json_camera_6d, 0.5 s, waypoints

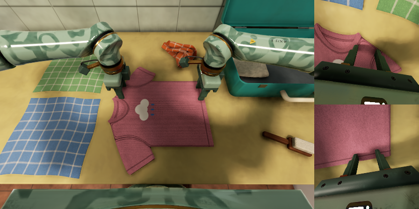R 166 -50 538, 0 50 86, -1 -86 50, 46. L -135 -56 535, 0 49 87, 1 -87 49, 46. Base. Head 0 60. Camera 1238, 0 -50 -87
{"right": {"position": [0.166, -0.050, 0.538], "rotation": [-1.000, 0.006, -0.003, -0.007, -0.864, 0.504], "gripper": 0.046}, "left": {"position": [-0.135, -0.056, 0.535], "rotation": [-1.000, -0.007, 0.008, 0.010, -0.870, 0.493], "gripper": 0.046}, "base": [0.000, 0.000, 0.000], "head": [0.002, 1.048]}

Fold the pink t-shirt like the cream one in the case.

{"right": {"position": [0.166, -0.048, 0.541], "rotation": [-1.000, 0.006, -0.004, -0.008, -0.865, 0.501], "gripper": 0.046}, "left": {"position": [-0.134, -0.054, 0.539], "rotation": [-1.000, -0.007, 0.009, 0.010, -0.870, 0.493], "gripper": 0.046}, "base": [0.000, 0.000, 0.000], "head": [0.003, 1.048]}
